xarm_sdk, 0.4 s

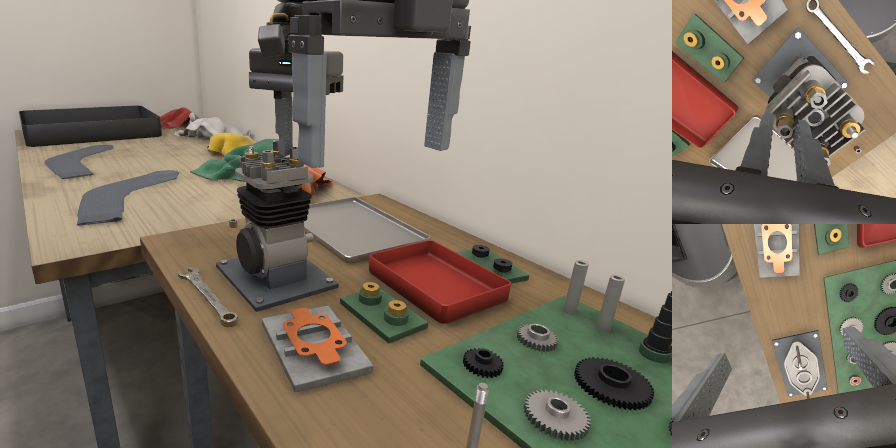R 442 -298 266, 0 0 -100, 100 6 0, 110. L 497 -31 200, 0 0 -100, -56 83 0, 21. Base. Camera 235 -590 339, 47 80 -37, 87 -49 3
right.set_servo_cartesian([442.1, -298.3, 266.5, 179.9, -0.1, 93.5])
right.set_gripper_position(850)
left.set_servo_cartesian([497.4, -31.0, 200.4, -179.8, 0.2, -146.2])
left.set_gripper_position(163)
base.move(0.0, 0.0, 0.0)

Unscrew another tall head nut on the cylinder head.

right.set_servo_cartesian([441.9, -298.5, 266.4, 179.9, -0.1, 93.5])
left.set_servo_cartesian([497.4, -31.1, 200.4, -179.9, 0.2, -146.2])
left.set_gripper_position(21)
base.move(-0.1, 0.0, 0.0)
